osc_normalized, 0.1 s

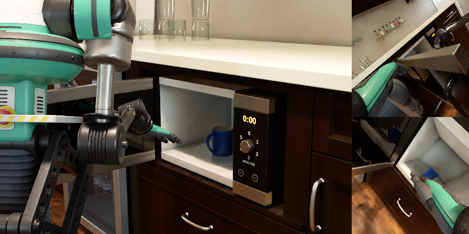R 425 -247 61, 10 -5 -99, 90 -41 11, 28, tips 55 104 74, 26 140 101, 5 153 102, -18 145 97, -40 123 85. L 487 74 235, 12 -47 -87, -19 85 -49, 96, tips 15 12 123, 21 -106 124, 4 -106 125, -13 -107 122, -28 -104 102. Camera -982 -502 536, 96 13 -23, 12 -99 -2

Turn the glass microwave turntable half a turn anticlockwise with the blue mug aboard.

[0.114, -0.026, -0.030, 0.000, -0.012, 0.011, 0.42, 0.000, 0.000, 0.000, 0.000, 0.000, 0.000, 0.000, 0.000, 0.000, 0.000, 0.000, 0.000, 0.000, 0.000, 0.000, 0.000, 0.000, 0.000, 0.000, 0.000, 0.000, -1.00, 0.000, 0.000, 0.000, 0.000, 0.000, 0.000, 0.000, 0.000, 0.000, 0.000, 0.000, 0.000, 0.000, 0.000, 0.000]
